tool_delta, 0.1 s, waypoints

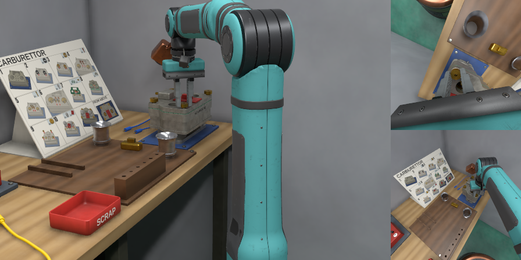R -33 413 1591, 0 100 0, -96 0 -27, 22. Camera 539, 0 30 95, 100 0 0

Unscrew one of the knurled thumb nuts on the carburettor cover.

R500501499500500431478
